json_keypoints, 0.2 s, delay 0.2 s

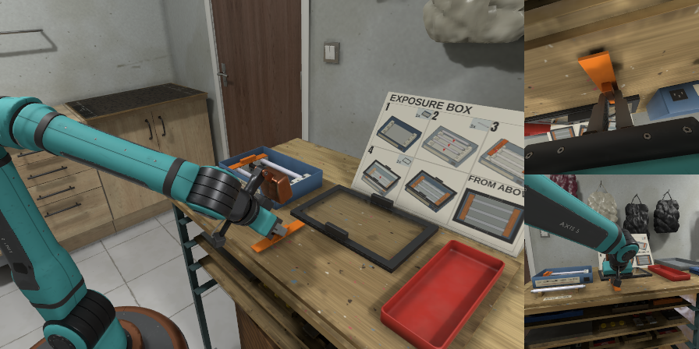R 272 -519 41, 60 -33 -73, 48 88 0, 11. Base. Camera -295 -733 498, 82 35 -46, 37 -93 -6
{"arm": {"points": [199.5, -479.8, 128.4, 264.1, -532.6, 40.8, 279.0, -505.6, 40.9]}, "base": [0.0, 0.0, 0.000]}

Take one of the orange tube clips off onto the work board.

{"arm": {"points": [199.5, -480.3, 128.4, 260.2, -539.5, 40.4, 282.3, -499.4, 40.7]}, "base": [0.1, 0.0, 0.000]}
